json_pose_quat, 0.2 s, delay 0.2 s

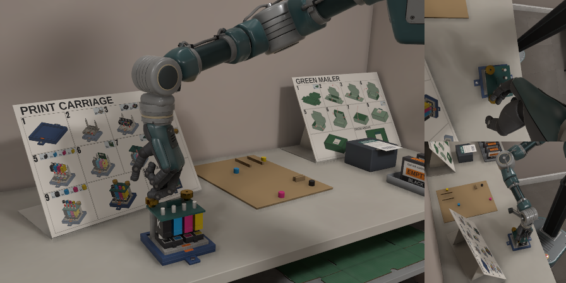R 534 4 132, 59 12 -80, -78 -16 -61, 31, tips 15 24 124, 24 70 125, 6 70 125, -10 40 66, -21 39 59. Base. Camera 53 692 445, 42 -87 -26, -90 -44 1
{"arm": {"position": [0.534, 0.004, 0.132], "rotation": [0.248, -0.735, 0.598, -0.203], "gripper": 0.031, "thumb": [0.015, 0.024, 0.124], "index": [0.024, 0.070, 0.125], "middle": [0.006, 0.070, 0.125], "ring": [-0.010, 0.040, 0.066], "little": [-0.021, 0.039, 0.059]}, "base": [0.000, 0.000, 0.000]}

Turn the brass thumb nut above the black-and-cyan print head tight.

{"arm": {"position": [0.534, 0.002, 0.123], "rotation": [0.236, -0.705, 0.633, -0.212], "ring": [-0.010, 0.040, 0.065]}}
